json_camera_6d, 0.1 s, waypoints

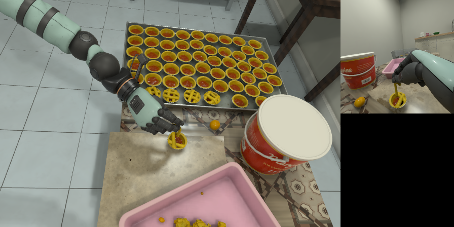R 19 24 602, 73 45 51, 25 53 -81, 0, tips 14 41 126, 21 50 125, 5 50 127, -12 41 60, -27 38 55. Camera 1169, 13 -55 -83
{"arm": {"position": [0.019, 0.024, 0.602], "rotation": [0.639, -0.719, -0.272, 0.245, 0.526, -0.814], "gripper": 0.000, "thumb": [0.014, 0.041, 0.126], "index": [0.021, 0.050, 0.125], "middle": [0.005, 0.050, 0.127], "ring": [-0.012, 0.041, 0.060], "little": [-0.027, 0.038, 0.055]}}

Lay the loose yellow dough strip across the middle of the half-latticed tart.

{"arm": {"position": [0.063, 0.040, 0.600], "rotation": [0.642, -0.717, -0.272, 0.246, 0.528, -0.813], "gripper": 0.000, "thumb": [0.015, 0.050, 0.123], "index": [0.020, 0.044, 0.123], "middle": [0.005, 0.045, 0.124], "ring": [-0.011, 0.041, 0.060], "little": [-0.027, 0.037, 0.056]}}
